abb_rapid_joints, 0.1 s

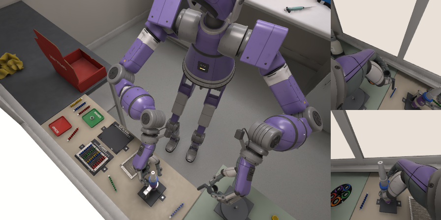R joints 68 24 -61 102 16 -69 103, 576 23 970, 25 57 -78, 91 -41 0, 26, tips 15 19 124, 15 76 126, 7 43 73, -10 40 65. L joints 50 55 -21 122 41 -71 87, 540 224 1078, 36 -55 -75, -84 -54 0, 21, tips 16 -29 125, 21 -64 125, 4 -64 125, -12 -60 122. Torso joints 477. Base. Camera 751 128 1737, -51 -22 -83, -45 89 4
T_ROB_R: MoveAbsJ [68.2,24.4,-61.1,102.0,15.8,-68.7,103.2], vmax, fine, tool0;
T_ROB_R: g_MoveTo 25.8;
T_ROB_R: Set_thumb [15.3,18.9,124.2];
T_ROB_R: Set_index [14.5,76.0,125.5];
T_ROB_R: Set_middle [6.6,43.5,73.0];
T_ROB_R: Set_ring [-9.9,40.1,64.7];
T_ROB_L: MoveAbsJ [49.7,55.1,-20.8,121.9,41.2,-70.5,87.4], vmax, fine, tool0;
T_ROB_L: g_MoveTo 20.6;
T_ROB_L: Set_thumb [15.6,-28.8,124.5];
T_ROB_L: Set_index [21.0,-64.5,125.0];
T_ROB_L: Set_middle [4.4,-64.2,125.0];
T_ROB_L: Set_ring [-12.3,-59.8,121.8];
Set_torso [477.2];
Set_base [0.0,0.0,0.0];

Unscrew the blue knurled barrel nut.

T_ROB_R: MoveAbsJ [67.1,13.5,-62.4,99.0,-0.4,-90.8,121.4], vmax, fine, tool0;
T_ROB_R: g_MoveTo 26.3;
T_ROB_R: Set_thumb [15.4,19.0,124.2];
T_ROB_R: Set_middle [6.6,43.8,73.6];
T_ROB_R: Set_ring [-9.9,40.3,65.8];
T_ROB_L: g_MoveTo 5.8;
T_ROB_L: Set_thumb [16.6,-37.8,122.5];
T_ROB_L: Set_index [20.4,-58.6,123.3];
T_ROB_L: Set_middle [4.9,-61.9,124.5];
T_ROB_L: Set_ring [-12.3,-59.8,121.7];
